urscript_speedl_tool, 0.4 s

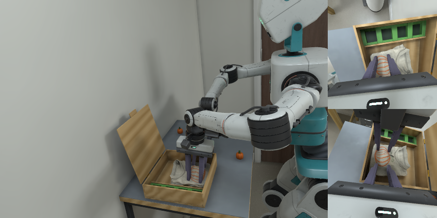R 69 572 847, -29 81 -50, -93 -11 36, 35. L 40 576 764, -10 99 4, -93 -11 36, 35. Base. Camera 609, -5 34 94, 99 14 0

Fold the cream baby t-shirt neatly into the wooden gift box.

speedl(in_tool([0.000, -0.001, 0.005, 0.00, 0.00, 0.00]), a=5) # right
rq_move(186) # right
speedl(in_tool([0.000, 0.000, 0.003, 0.00, 0.00, 0.00]), a=5) # left
rq_move(186) # left
set_base([0.000, 0.000, 0.000])
